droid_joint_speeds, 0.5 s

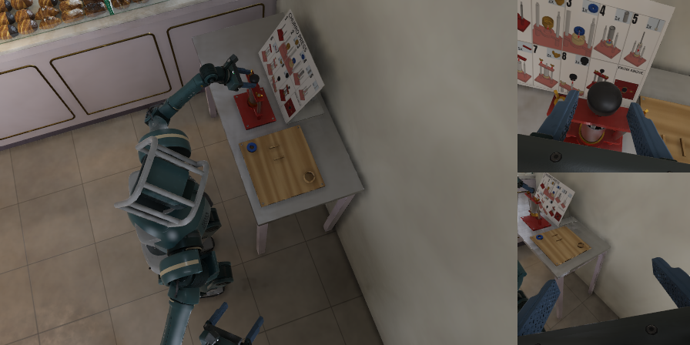R joints 118 124 -51 116 -32 93 -47, 176 -397 545, 69 60 -40, 72 -55 43, 110. L joints -11 44 41 116 -125 72 -4, 438 521 256, 81 7 -59, 8 -100 -1, 58. Torso joints 440. Base. Camera 193 -478 1819, 10 35 -93, 97 -26 1

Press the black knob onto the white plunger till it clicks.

[0.00, 0.00, 0.00, 0.00, 0.00, 0.00, 0.00, 0.00, -0.32, -0.21, 0.59, 0.37, 0.27, 0.27, -0.11, 0.47, 0.000, 0.000, 0.000, 0.000]
